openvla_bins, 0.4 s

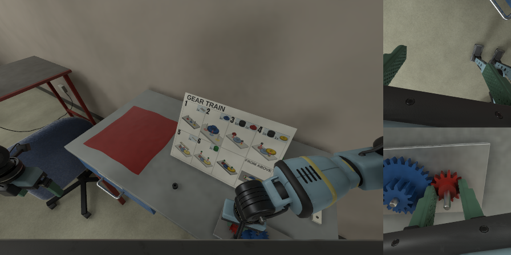R 145 316 519, 0 71 71, -95 -22 22, 32. L -493 213 521, 0 71 70, 100 0 0, 110. Base. Head 0 45. Camera 1429, 0 -71 -71

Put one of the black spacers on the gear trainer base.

128 106 106 128 128 128 75 128 128 128 128 128 128 255 128 128 128 128 128
